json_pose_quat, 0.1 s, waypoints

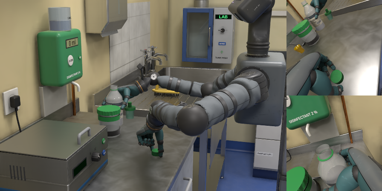R 647 -161 90, 21 79 -57, 97 -26 0, 82, tips 15 -2 124, 21 95 126, 4 95 125, -12 96 121, -28 97 106. L 381 102 16, -12 -13 -98, -71 70 0, 29, tips 15 -17 124, 15 -77 126, 6 -44 74, -10 -41 67, -22 -40 60. Camera 36 1366 568, 29 -92 -26, -96 -29 -1
{"right": {"position": [0.647, -0.161, 0.090], "rotation": [0.280, -0.704, -0.540, -0.366], "gripper": 0.082, "thumb": [0.015, -0.002, 0.124], "index": [0.021, 0.095, 0.126], "middle": [0.004, 0.095, 0.125], "ring": [-0.012, 0.096, 0.121], "little": [-0.028, 0.097, 0.106]}, "left": {"position": [0.381, 0.102, 0.016], "rotation": [0.081, 0.382, -0.920, 0.036], "gripper": 0.029, "thumb": [0.015, -0.017, 0.124], "index": [0.015, -0.077, 0.126], "middle": [0.006, -0.044, 0.074], "ring": [-0.010, -0.041, 0.067], "little": [-0.022, -0.040, 0.060]}}

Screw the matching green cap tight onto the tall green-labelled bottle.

{"right": {"position": [0.646, -0.161, 0.090], "gripper": 0.075, "thumb": [0.015, 0.004, 0.124], "index": [0.021, 0.091, 0.126], "middle": [0.004, 0.090, 0.125], "ring": [-0.012, 0.090, 0.121], "little": [-0.028, 0.093, 0.108]}, "left": {"rotation": [0.079, 0.383, -0.920, 0.031], "gripper": 0.023, "thumb": [0.015, -0.023, 0.124], "index": [0.015, -0.072, 0.126], "middle": [0.006, -0.044, 0.075], "little": [-0.021, -0.040, 0.060]}}
